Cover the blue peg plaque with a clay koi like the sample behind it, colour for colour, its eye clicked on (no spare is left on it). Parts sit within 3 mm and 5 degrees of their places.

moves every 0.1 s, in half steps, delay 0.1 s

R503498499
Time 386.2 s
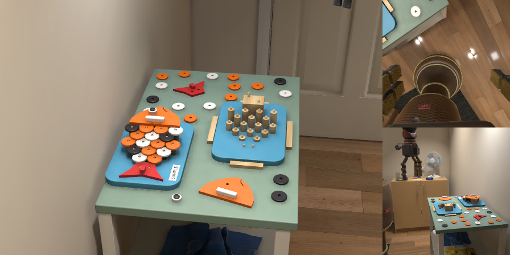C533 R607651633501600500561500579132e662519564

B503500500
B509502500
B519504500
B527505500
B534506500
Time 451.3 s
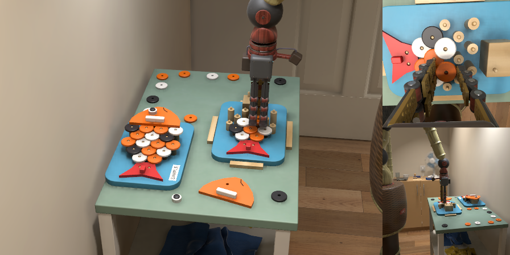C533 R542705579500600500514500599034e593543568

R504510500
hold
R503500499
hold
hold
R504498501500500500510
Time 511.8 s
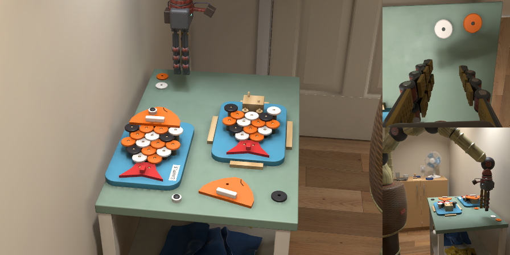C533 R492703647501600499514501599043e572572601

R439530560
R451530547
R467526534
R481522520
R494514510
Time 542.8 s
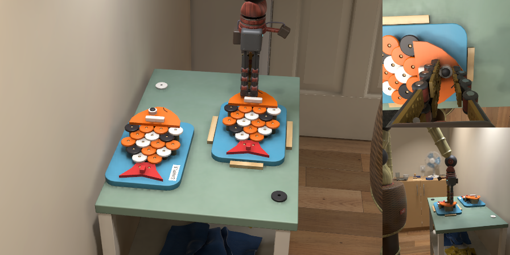C533 R539700605500600500514500599019e596544580

R504518500
hold
R505516498
R505516498500500500500
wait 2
R505508498
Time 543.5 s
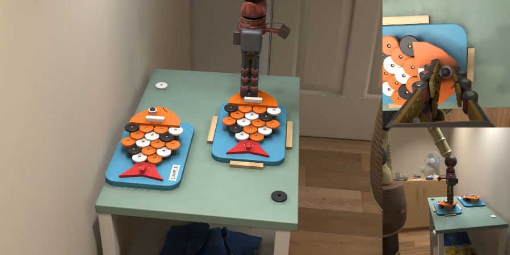C533 R539700605500600500514500599019e595544580

R504502500500500500511
R504500500
hold
hold
hold
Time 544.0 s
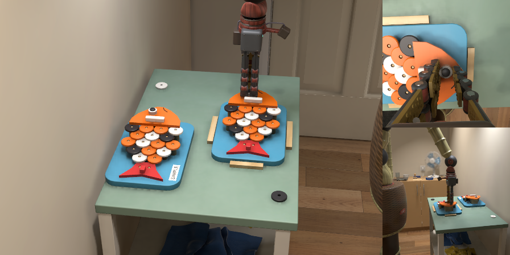C533 R539701605500600500514500599022e596544580

hold
R503494499
R503482499
R503464499500500500540
R508442497500500500540
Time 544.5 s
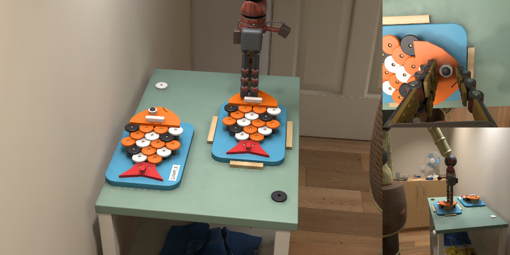C533 R539699605500600500514500599030e596543580

R515426495500500500540
R528414490500500500540
R538410485500500500540
R547414480500500500540
R552424478500500500540
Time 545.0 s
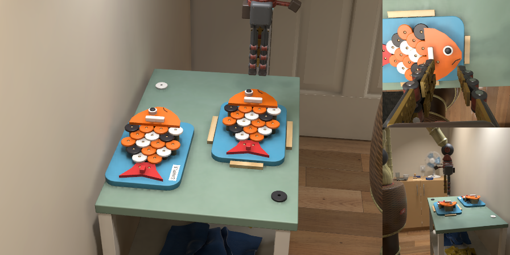C533 R544680603499600500514500599040e609532574

R550444477498500499540
R542462482499500497537
R529476488
R520486493
R510492496
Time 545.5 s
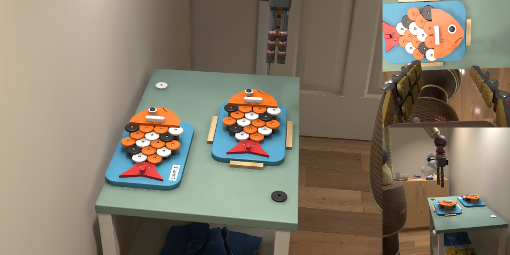C533 R554668598500600500514500599084e624525568

hold
R504498500
hold
hold
hold
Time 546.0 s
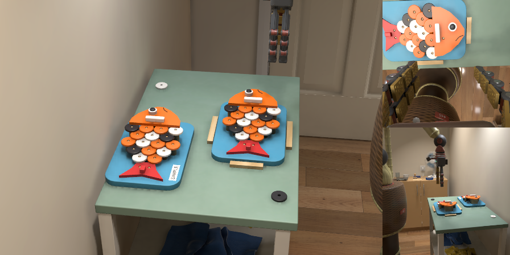C533 R555668598500600500514500599090e625524567

hold
hold
hold
hold
hold
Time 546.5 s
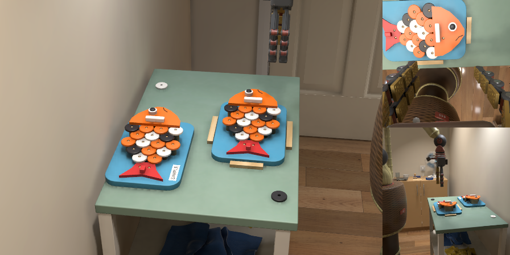C533 R555668598500600500514500599090e625524567

done
